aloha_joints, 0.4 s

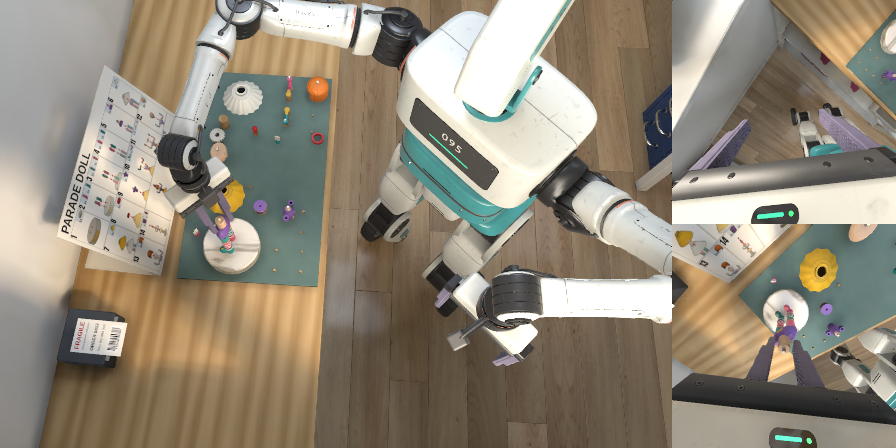R joints 105 49 -112 83 -68 74 120, 528 -274 206, 1 22 -98, -100 4 0, 33. L joints -18 133 41 113 -46 87 -136, 357 258 403, 0 0 -100, 0 -100 0, 128. Torso joints 390. Base. Camera 663 206 1436, -24 -23 -94, -73 69 2
[-0.310, 2.328, 0.719, 1.968, -0.808, 1.527, -2.368, 1.00, 1.830, 0.861, -1.955, 1.444, -1.186, 1.296, 2.103, 0.26, 0.390, 0.000, 0.000, 0.000]

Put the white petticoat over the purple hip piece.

[-0.309, 2.328, 0.719, 1.968, -0.807, 1.527, -2.368, 1.00, 1.905, 0.904, -1.935, 1.478, -1.185, 1.401, 2.048, 0.00, 0.390, 0.000, 0.000, 0.000]
